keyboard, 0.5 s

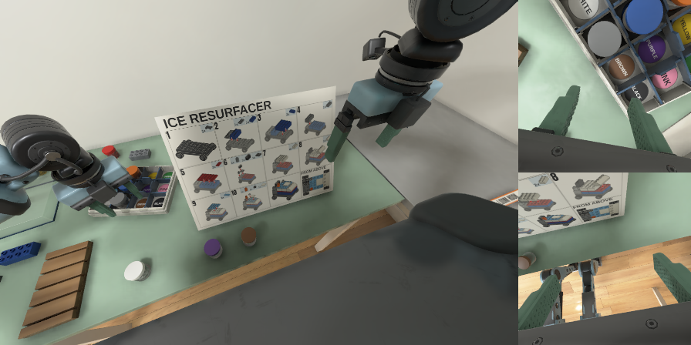R 189 234 236, 0 100 0, 95 0 33, 110. L -343 398 202, -1 100 0, 67 0 74, 58. Base. Camera 478, 0 80 60, 100 0 0

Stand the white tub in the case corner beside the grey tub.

L> d50 f3 s109 x10
